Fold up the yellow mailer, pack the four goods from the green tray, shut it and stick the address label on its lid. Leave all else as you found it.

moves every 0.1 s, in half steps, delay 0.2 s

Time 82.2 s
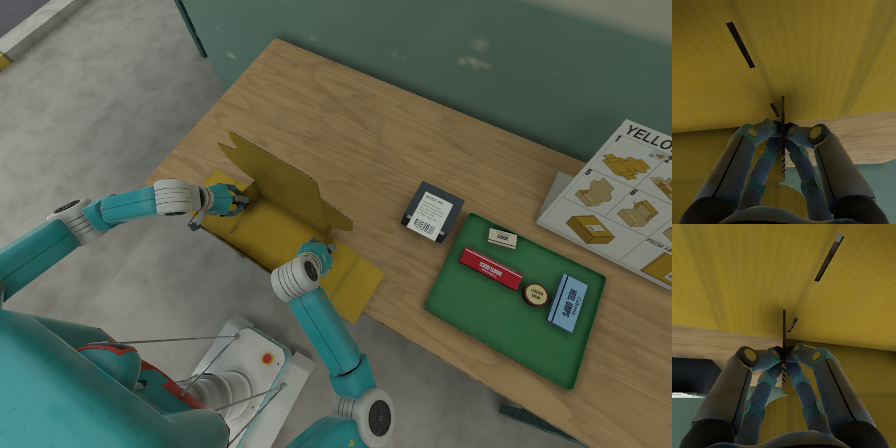C568 R484695309515584553449461577001t500492622i508500622m500507622r492500622e506678222 L426697345538585536408537511002t500507623i509500623m500492622r493500623e337674322

Ri481499486m502482488r513499492 L498498502500502500500i481502488m498517489r520502487
Ri481499486m502482488r513499492 Lt499486491i481502488m498517489r520502487
Ri481499486m502482488r513499492 Lt499486491i481502488m498517489r520502487
Rt500506497i490500494m501490495r507499497 Lt500493496i490501495m499509495r511501494
Rt500500501i500500501m500499500r500500501 Lt500500501i499500500m500501500r501500500
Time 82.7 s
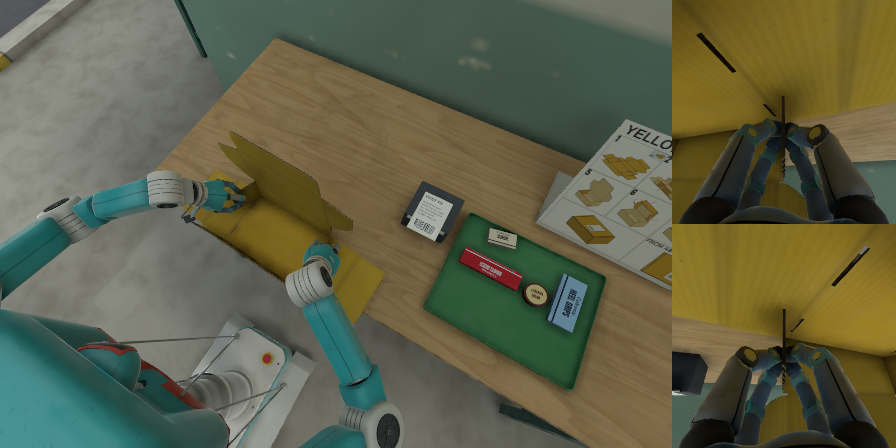C568 R486695309509583555441460570002t500492622i508500622m500507622r492500622e509677218 L424697347544584531410539521002t500507623i508500623m500491622r493500623e333674322

Rt500498500i501500500m500501500r498500500 Lt500502500i501500500m500499500r499500500
Rt500497500i502500500m500502500r497500500 Lt500503500i502500500m500498500r497500500
Rt500496499i503500499m500503499r496500499 Lt500503499i503500499m500497499r497500499
Rt500492500i508500500m500509500r492500500 Lt500508499i508500499m500492500r491500499
Rt500483500i518500500m500518500r483500500 Lt500518499i517500498m500481499r482500498
Rt500486500i515500500m500515500r486500500 Lt500515499i515500499m500484500r483500499
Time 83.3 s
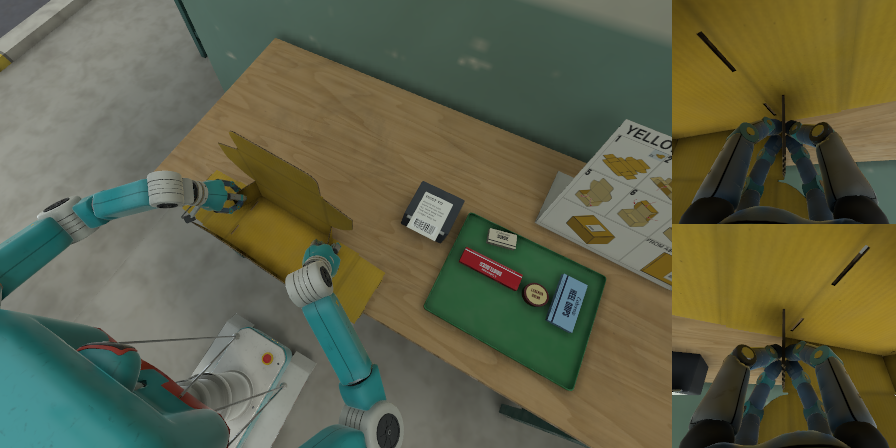C568 R486694309509583555441460570008t500489623i510500622m500510623r489500623e509677218 L424697347544584532410539521008t500510624i511500624m500489623r490500624e333674322

Rt500492500i510500500m500510500r491500500 Lt500509500i510500500m500491501r489500500
Ri504500501m500504501 Li504500501r496500501
R499488494i501500501 L495488495
R497472483498500500500 L486472489498500502500
R496460475498500502500 L480458486i499500500
